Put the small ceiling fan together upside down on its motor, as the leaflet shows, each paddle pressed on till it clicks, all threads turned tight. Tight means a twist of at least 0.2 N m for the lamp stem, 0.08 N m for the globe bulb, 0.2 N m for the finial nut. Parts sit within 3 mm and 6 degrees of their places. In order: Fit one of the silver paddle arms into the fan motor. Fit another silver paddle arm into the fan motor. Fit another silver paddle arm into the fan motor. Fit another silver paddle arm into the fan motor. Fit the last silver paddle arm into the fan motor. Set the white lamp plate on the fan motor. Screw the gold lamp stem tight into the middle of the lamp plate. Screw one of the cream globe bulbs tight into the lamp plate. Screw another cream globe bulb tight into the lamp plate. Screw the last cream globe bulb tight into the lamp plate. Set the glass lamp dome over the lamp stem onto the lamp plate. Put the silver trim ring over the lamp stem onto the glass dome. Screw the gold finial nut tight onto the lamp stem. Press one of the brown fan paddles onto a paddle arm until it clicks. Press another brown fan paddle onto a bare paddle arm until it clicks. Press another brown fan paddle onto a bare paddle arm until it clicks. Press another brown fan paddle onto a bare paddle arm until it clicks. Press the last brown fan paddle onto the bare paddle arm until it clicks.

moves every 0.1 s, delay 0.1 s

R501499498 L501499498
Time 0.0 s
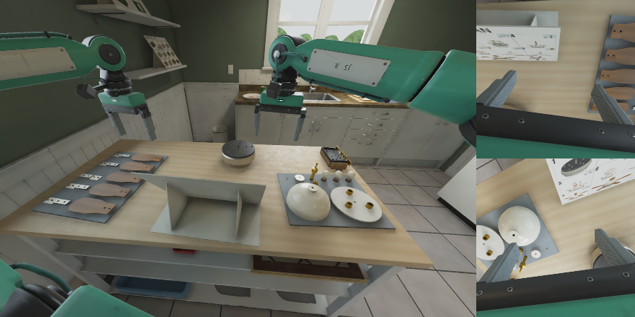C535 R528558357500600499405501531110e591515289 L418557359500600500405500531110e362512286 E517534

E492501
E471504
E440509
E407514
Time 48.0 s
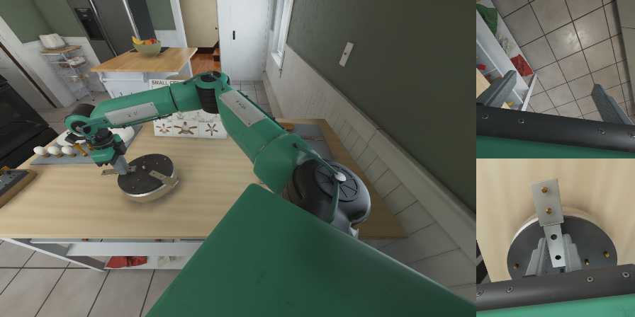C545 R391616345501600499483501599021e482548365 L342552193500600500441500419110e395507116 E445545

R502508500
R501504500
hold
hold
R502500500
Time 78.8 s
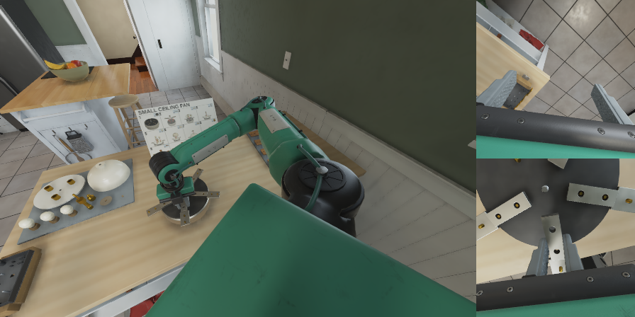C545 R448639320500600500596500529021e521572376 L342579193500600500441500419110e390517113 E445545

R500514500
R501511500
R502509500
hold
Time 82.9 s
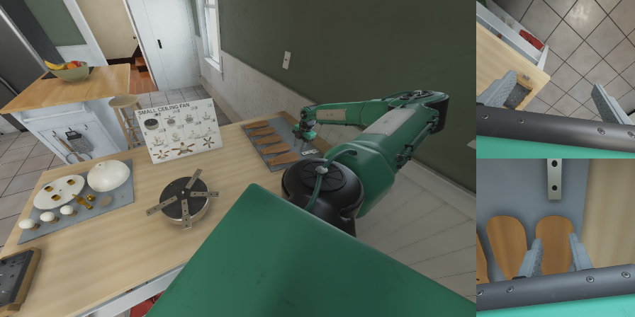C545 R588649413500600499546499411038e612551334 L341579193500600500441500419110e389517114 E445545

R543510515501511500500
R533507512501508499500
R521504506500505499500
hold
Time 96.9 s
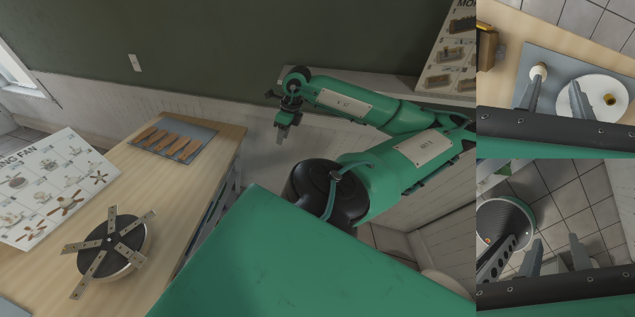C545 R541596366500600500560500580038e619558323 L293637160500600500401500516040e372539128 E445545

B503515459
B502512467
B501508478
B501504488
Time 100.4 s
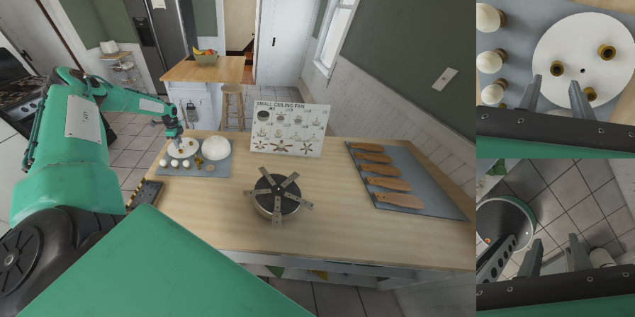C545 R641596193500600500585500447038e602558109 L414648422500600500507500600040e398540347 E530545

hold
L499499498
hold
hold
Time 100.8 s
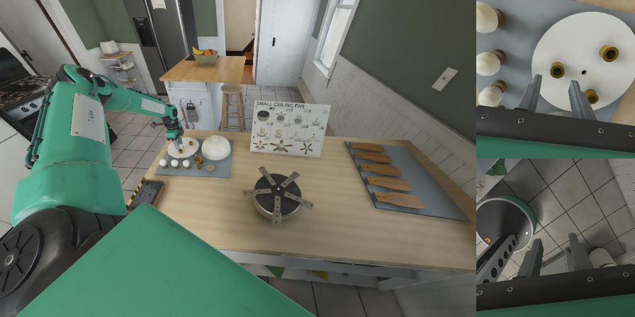C545 R641596193500600500585500447038e602558109 L414648422500600500507500600040e398540347 E530545

L501500500
L501500500e505500503
Le506499504
hold
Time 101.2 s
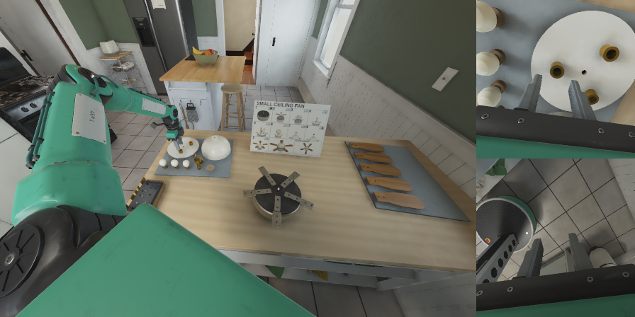C545 R641596193500600500585500447038e602558109 L414649422500600500507500600040e399540348 E530545

hold
hold
L498507498e518494508
L496512498e540487516
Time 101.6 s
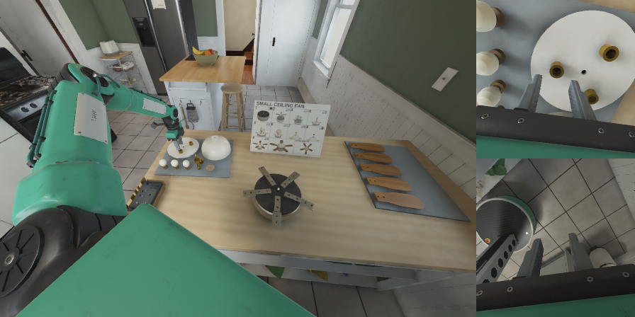C545 R641596193500600500585500447038e602558109 L414649422500600500507500600040e403538349 E530545

L497507501501500501500e535490513
hold
hold
hold
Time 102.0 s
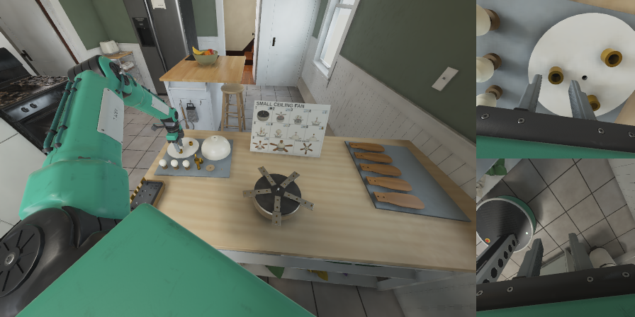C545 R641596193500600500585500447038e602558109 L413652422499600501507499600040e411536352 E530545

hold
hold
L500488499
L499475499e487487491
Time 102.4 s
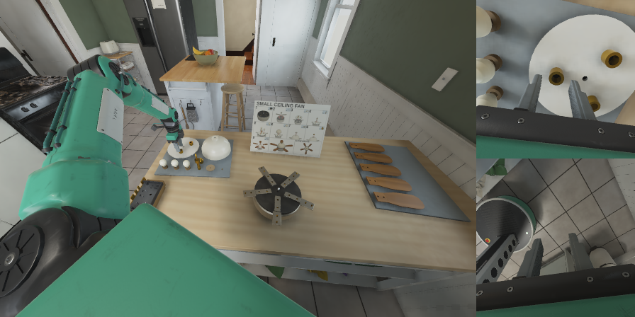C545 R641596193500600500585500447038e602558109 L413652422500600501507499600040e411536352 E530545

L495462498e474484484
L489455495e468483479
L476456492
L465465488500500500500
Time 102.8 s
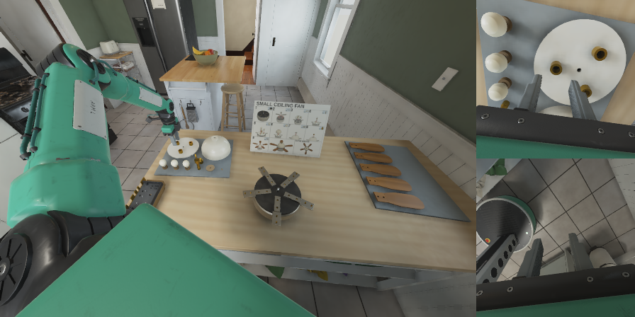C545 R641596193500600500585500447038e602558109 L410635421500600501507499600040e398527343 E530545

L464473488
L469481490
L482490493
L494496497
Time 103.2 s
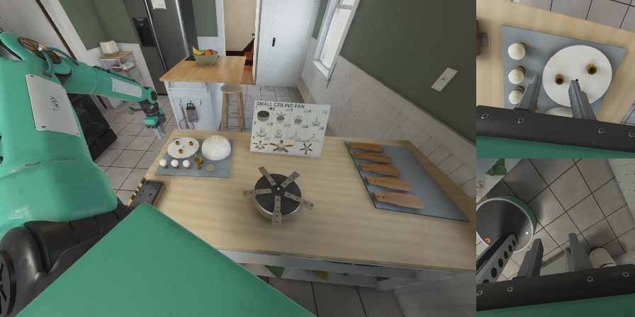C545 R641596193500600500585500447038e603558110 L396625417500600501507499600040e388524336 E530545

hold
hold
hold
hold
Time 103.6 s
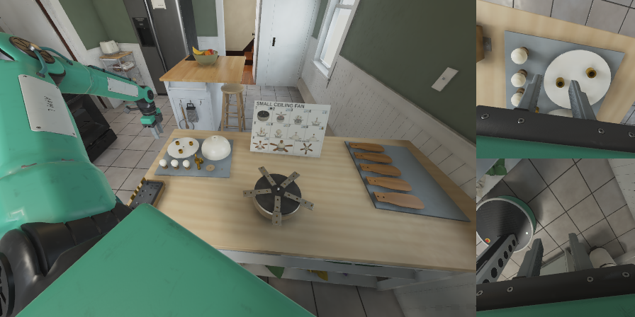C545 R641596193500600500585500447038e602558109 L395625417500600501507499600040e388524336 E530545

hold
L499498498
hold
hold
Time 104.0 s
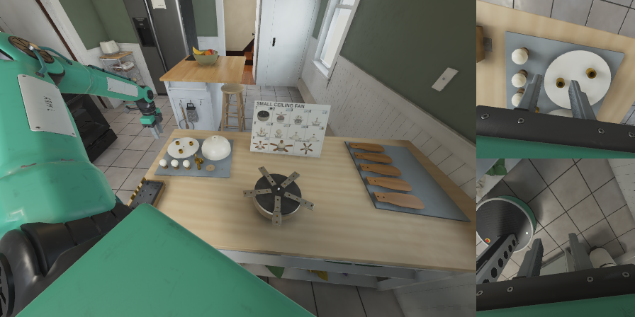C545 R641596193500600500585500447038e603558109 L395624416500600501507499600040e388524336 E530545

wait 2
L498498499
L495497498
L491495497501499500500
L488493497501498500500
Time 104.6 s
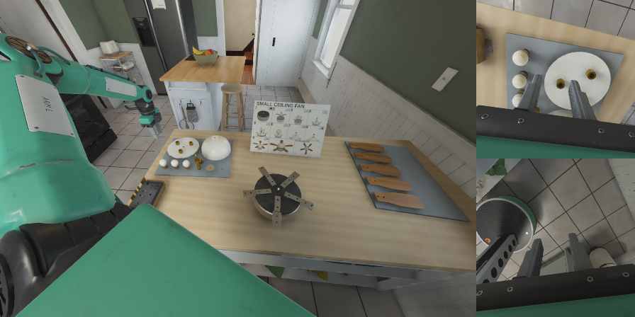C545 R641596193500600500585500447038e602558109 L393624416500600501506499600040e386523334 E530545

L486492495500498500500
L483492494500497500500
L481492493501497500500e486503489
L479493492501497500500e483505487
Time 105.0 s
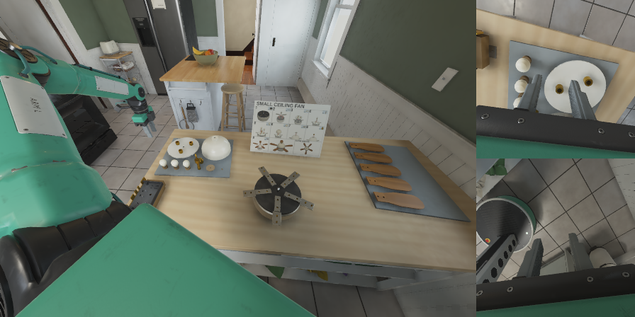C545 R641596193500600500585500447038e602558109 L385621414500600502502498600040e381524330 E530545

L478494491500497500500e483507486
L477495489500496500500e483508486
L478497488500496500500e483509485
L480499488499496500500e483513486
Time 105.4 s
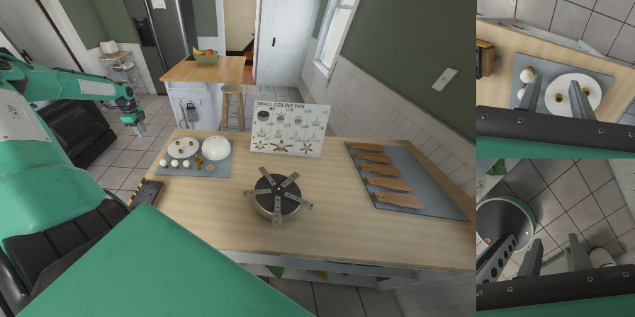C545 R641596193500600500585500447038e603558110 L377619411500600502497498600040e376526325 E530545

L482502488499496499500e483516486
L484505487499497499500e483519486
L488508488499497499500e484521486
L492510489498497498500e487523490
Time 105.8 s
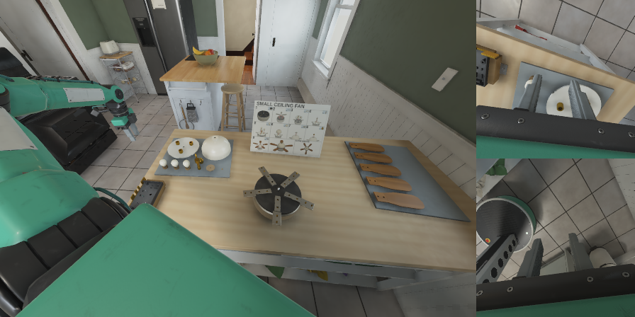C545 R641596193500600500585500447038e603558110 L369622405502600501491500600040e366535318 E530545

L495512491498498498500e489526493
L500513493498499499500e491527493
L505514495498500499500e493529495
L510514497498500498500e496529499
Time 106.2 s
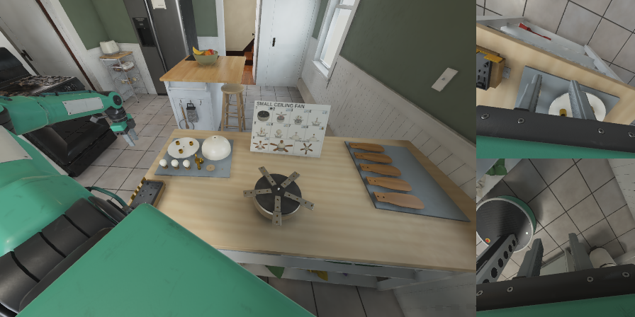C545 R641596193500600500585500447038e603558110 L369628403505600497489503599040e362547315 E530545

L514513500499501498500e498527501
L517512503499502499500
L521509506499502499500
L524508507499502500500e506525508
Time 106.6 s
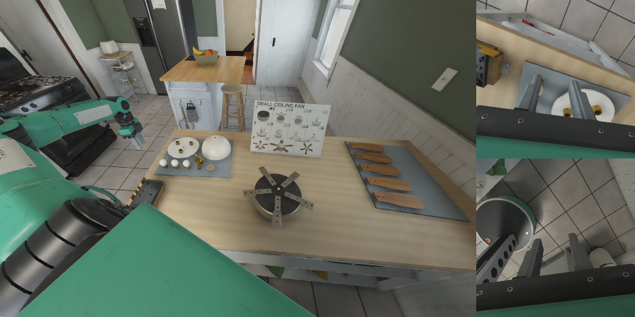C545 R641596193500600500585500447038e603558110 L375633404507600495491505599040e362556316 E530545

L526505510500503500500e509521512
L528501512500503500500e511520512
L528498512500503501500e512516513
L528496513501504501500e513512515
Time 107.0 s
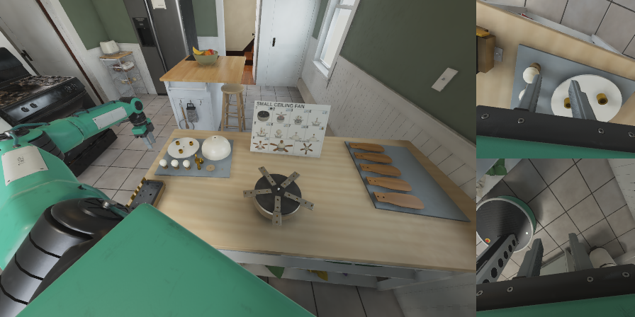C545 R641596193500600500585500447038e603558110 L387635409507600494495506600040e366567320 E530545

L528494514502504501500
L527492513502503502500
L525491512502503502500e513508513
L523489511502503502500e512504512
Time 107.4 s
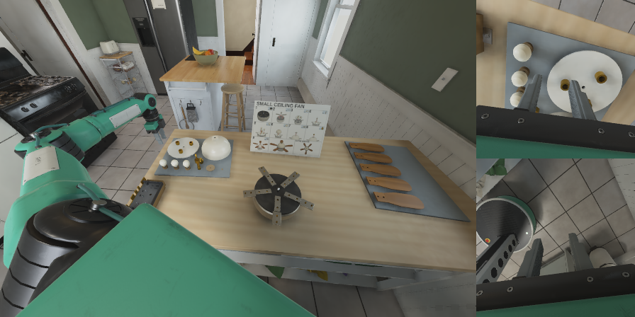C545 R641596193500600500585500447038e603558110 L399633415504600496501504600040e372572326 E530545

L521489511502503502500e513504513
L517490509e511502510
L515490508501501501500e510501509
L512491506502502501500e507500507
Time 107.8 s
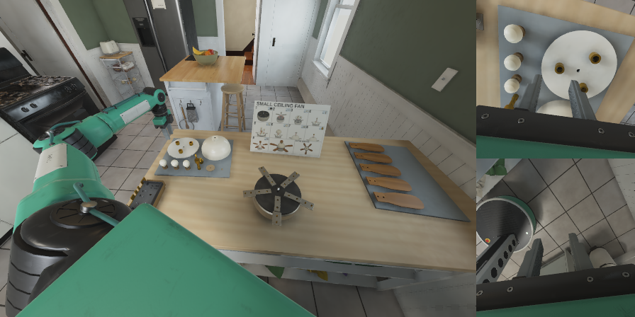C545 R641596193500600500585500447038e602558109 L408628419501600498504502600040e377573332 E530545

L509493504
L505495502501501501500
L502497500
hold
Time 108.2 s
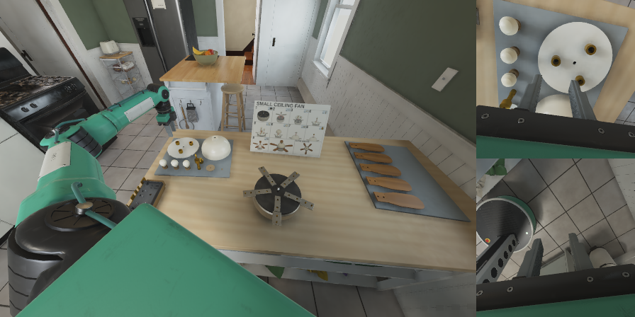C545 R641596193500600500585500447038e602558109 L412626421500600500506500600040e379573334 E530545

L500499499
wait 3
L500510499
L500523499
L499535500500499500500
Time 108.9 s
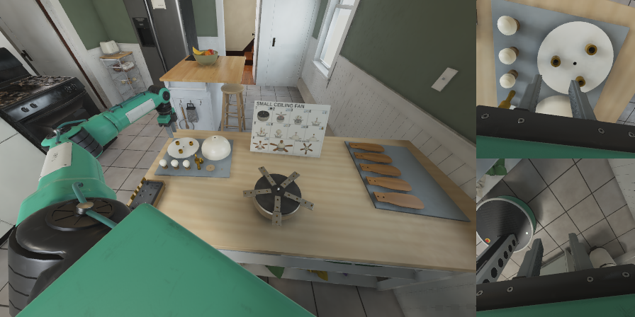C545 R641596193500600500585500447038e602558110 L412631421500600500506500600040e380575334 E530545

L499539500
L499535499
L499526499
L500513499
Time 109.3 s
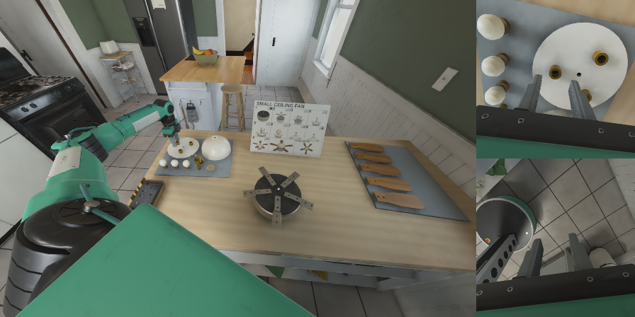C545 R641596193500600500585500447038e603558109 L411645422500600500505500600040e381579334 E530545

L500503499
hold
hold
L502507499
L505517499501501499500
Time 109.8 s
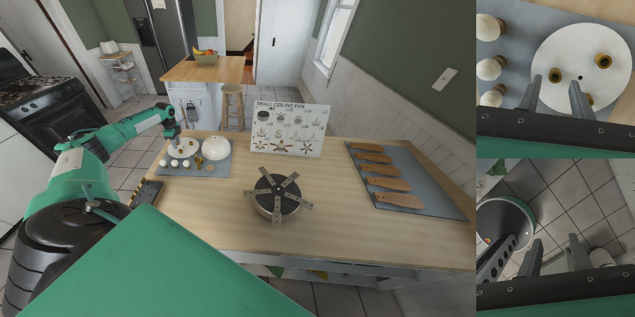C545 R641596193500600500585500447038e602558110 L411648422500600500505500600040e382581334 E530545

L505522499
L504522499
L503519499
L501514499
